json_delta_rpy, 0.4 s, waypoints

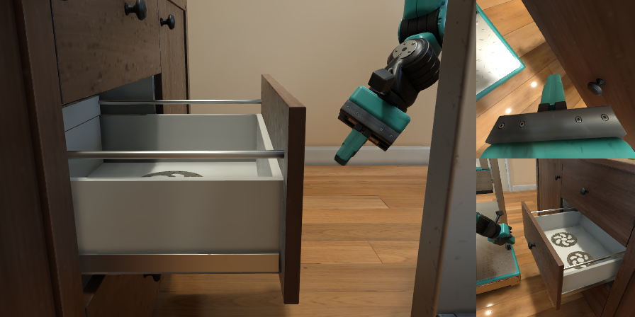R 385 253 93, -27 63 -73, 38 76 52, 0. Camera -255 419 259, 97 0 -26, 0 -100 0

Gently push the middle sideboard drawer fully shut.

{"arm": {"position": {"x": 37.2, "y": 15.8, "z": -6.5}, "rotation": {"roll": -9.2, "pitch": -13.3, "yaw": 7.6}}}
